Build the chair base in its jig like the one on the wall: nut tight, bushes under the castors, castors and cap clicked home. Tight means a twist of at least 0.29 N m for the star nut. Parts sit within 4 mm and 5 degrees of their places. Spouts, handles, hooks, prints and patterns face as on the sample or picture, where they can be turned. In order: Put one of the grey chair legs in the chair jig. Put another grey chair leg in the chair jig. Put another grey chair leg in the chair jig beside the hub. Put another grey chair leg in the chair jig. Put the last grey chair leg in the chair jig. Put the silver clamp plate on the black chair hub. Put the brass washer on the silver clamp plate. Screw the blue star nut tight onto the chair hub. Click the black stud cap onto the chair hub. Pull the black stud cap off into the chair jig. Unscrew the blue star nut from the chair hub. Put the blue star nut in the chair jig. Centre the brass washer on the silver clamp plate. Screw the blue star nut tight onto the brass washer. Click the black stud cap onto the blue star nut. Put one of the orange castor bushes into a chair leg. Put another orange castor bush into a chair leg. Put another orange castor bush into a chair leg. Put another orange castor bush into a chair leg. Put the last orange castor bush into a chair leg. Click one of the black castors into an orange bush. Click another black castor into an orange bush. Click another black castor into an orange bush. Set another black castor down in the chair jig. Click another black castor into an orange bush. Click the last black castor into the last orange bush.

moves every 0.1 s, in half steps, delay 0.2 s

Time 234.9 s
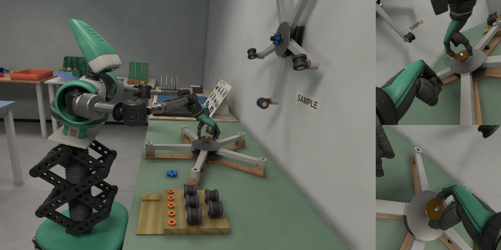C518 R532619563499600501600501502059t515508625i523581626m506583625r490542557l479541552e452571497 L527613602524593472428536559000t521456580i518452625m506456574r490460566l478461560e432587682

hold
hold
R498498501
hold
hold
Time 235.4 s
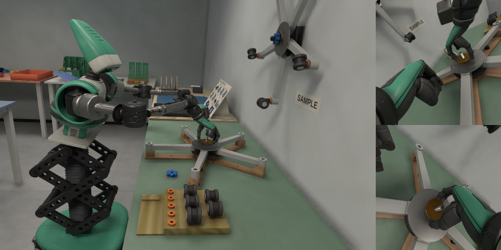C518 R532622563499600501600501502059t515508625i523581626m506583625r490542557l479541552e452573497 L527613602524593472428536559000t521456580i518452625m506456574r490460566l478461560e432587682

Rt500504500i500498500m500498500
Rt500499500i500499500m500499500
Ri500501500m500501500
Rt500498500i500502500m500502500
Rt500498500i500503500m500502500
Rt500497500i500503500m500503500
R500500500t500497500i500504500m500504500
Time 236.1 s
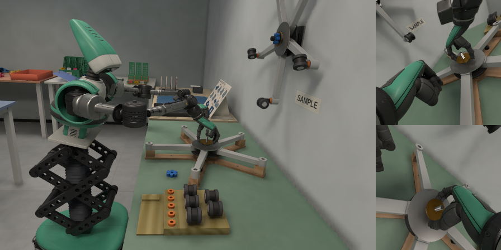C518 R532622563499600501600501502063t515506625i524583626m506585625r490542557l479541552e452573497 L527613602524593472428536559000t521456580i518452625m506456574r490460566l478461560e432587682

Rt500499500i500505500m500505500r500500502l500499502
Rm500503500r500500504
Rr500499504l500498505
Ri500501500
Rt500499500r500500502l500500503
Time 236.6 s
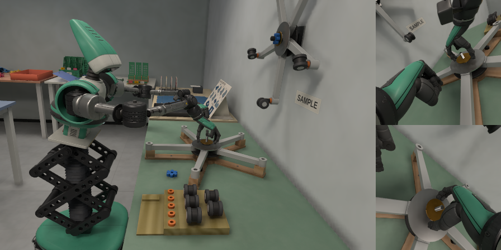C518 R532622563499600501600501502071t515504625i524589626m506590625r490542560l478540554e452573497 L527613602524593472428536559000t521456580i518452625m506456574r490460566l478461560e432587682

R499492498r500500502l501500502
R500480500r500500502
R500464500r500500502l501500502
R498452501
R498450501r500499501
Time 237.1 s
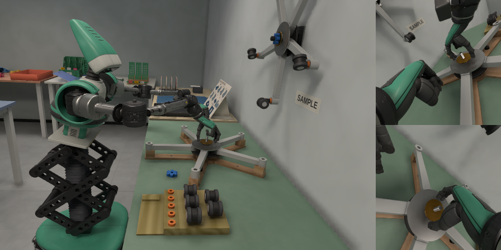C518 R532620563499600501600501502072t515503625i524590626m506590625r490541564l479539559e452572497 L527613602524593472428536559000t521456580i518452625m506456574r490460566l478461560e432587682

R500462500r500499501e501478504
R500480500
hold
hold
R500498500
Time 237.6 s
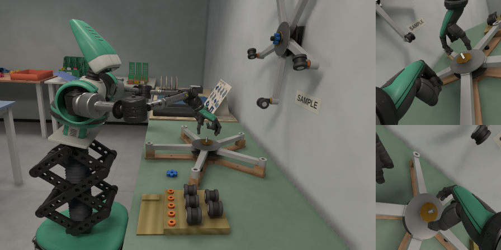C518 R532611563499600501600501502072t515503625i524590626m506590625r490541566l479539560e452568497 L527613602524593472428536559000t521456580i518452625m506456574r490460566l478461560e432587682

hold
Ri500501500m500499500
Rt500497500i498505500m499487497
Rt500491500i495511500m499466482
Rt500487499i493513499m500460463
Rt500489498i494509498m501471455
hold
Rt500497499
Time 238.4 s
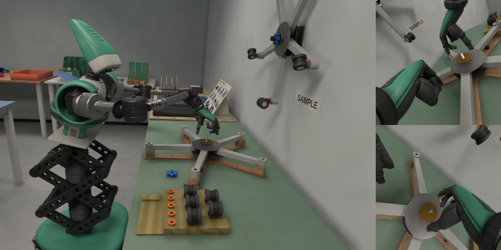C518 R532611563499600501600501502070t515494625i519602625m505556606r490541566l479539560e452568497 L527613602524593472428536559000t521456580i518452625m506456574r490460566l478461560e432587682

hold
hold
R491502490500494500500t500511501i499495501m500500499 L489496514501496502500
R481506477500486500500t500517502i499490502 L479492533501492504500
R464514456500476500500t500515501i500487501 L464486561504488507500
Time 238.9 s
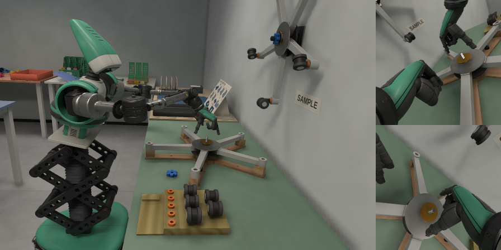C518 R532611563499600501600501502072t515488623i516605624m506544575r490541566l479539560e452568497 L527613602524593472428536559000t521456580i518452625m506456574r490460566l478461560e432587682

R452520443500468500500t500512500i500487500 L448484580505484509500
R445524433500464500500t500504500i500489500 L440480593507480510500
R444522431500462500500t500505500i500495500 L437480598508478512500
R444524431500460500500t500501500i500499500 L438480600506476513500e426470553
R445524433500460500500t500505500i500497500m500500499l500500499 L438480602506476513500e424468547
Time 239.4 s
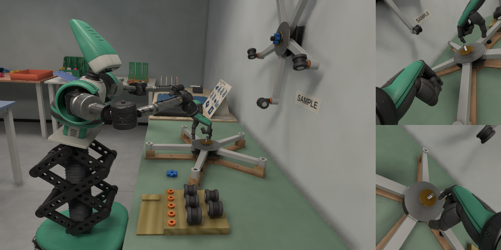C518 R523615552500600501597500523043t515507624i515587625m506544574r490541566l479539560e443571482 L517610618521595478419530551000t521456580i518452625m506456574r490460566l478461560e422584694

R445524433500460500500t500501500i500498500m500499500l500500499 L438480600506478513500
R444524431501460502500i500498500 L438480600506478513500
R444524431501460502500t500505500i500494500m500500499r500500499l500500499 L438480600508478512500
R444524431501460502500t500501500i500499500m500501500r500500501l500500501 L438480602508478514500
R444524431500460500500t500505500i500494500m500500499r500500499l500500499 L438480602506478515500
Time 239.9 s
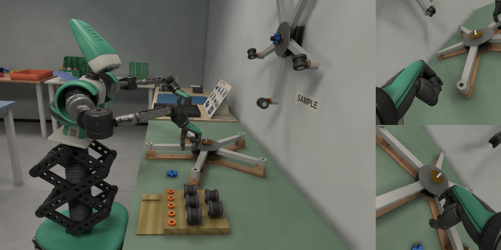C518 R508621534501600500583500555038t515510625i515583626m506543574r490541566l479539559e425574465 L501605644515598487408519535000t521456580i518452625m506456574r490460566l478461560e402578705

R445528433500460500500t500498500i500502500m500500501r500500501l500500501 L438480602506478513500
R451530439500464500500 L438480600506478513500
R460530447500470500500 L439480599506478513500
R473528464499480502500 L447482589506480513500
R486524481499490502500 L455486576507484510500
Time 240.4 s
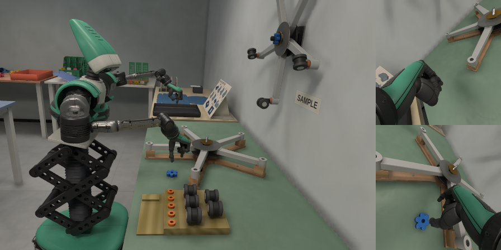C518 R494628518501600500560499580035t515512625i515581626m506544574r490540566l478539560e408575457 L486601670507600494402507516000t521456580i518452625m506456574r490460566l478461560e382572710

R496514495 L468490555504488507500
R499504498500498500500 L479492535503492503500
L490496515
L497498503501500502500
L500500500
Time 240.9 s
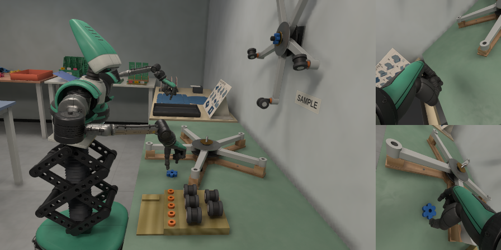C518 R490633513500600500552500586036t515511625i515582626m506544574r490540566l478539560e405575456 L475597687500600499400500503000t521456580i518452625m506456574r490460566l478461560e371569710

hold
R500500500
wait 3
L502500499
hold
L502500499
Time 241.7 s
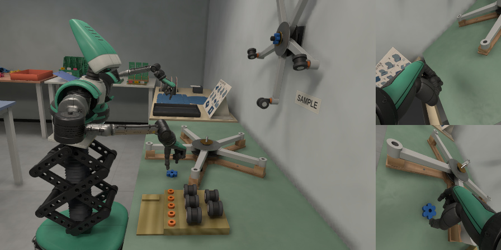C518 R490633512500600500552500586036t515511625i515582626m506544574r490540566l478539560e405575456 L475597688499600499400499503000t521456580i518452625m506456574r490460566l478461560e371569710

hold
hold
hold
R500512500
R499526502
R499542502
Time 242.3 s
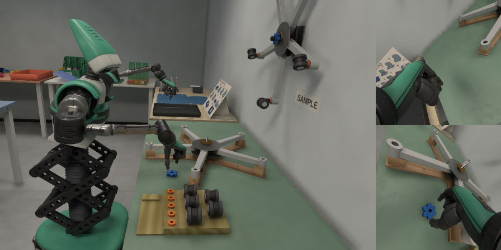C518 R490633512500600500552500586036t515511625i515582626m506544574r490540566l478539560e405575456 L475597688499600499400499503000t521456580i518452625m506456574r490460566l478461560e372569710

R501548502
R500542500
R498528501
R498512501
hold
